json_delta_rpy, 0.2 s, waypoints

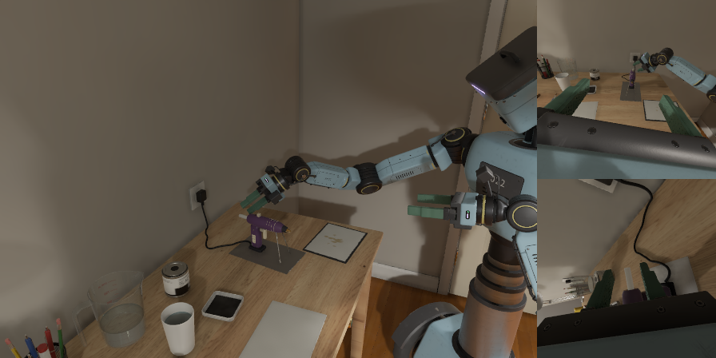R 726 -381 132, 83 -7 -55, -53 -41 -74, 42. L 431 68 301, 66 -74 -13, -75 -63 -18, 110. Camera 1012 715 722, -29 -87 -40, -95 32 -3

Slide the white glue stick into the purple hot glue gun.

{"right": {"position": {"x": -27.9, "y": -5.0, "z": 32.3}, "rotation": {"roll": 0.0, "pitch": 0.1, "yaw": 0.1}}, "left": {"position": {"x": -0.1, "y": 0.2, "z": 0.0}}}
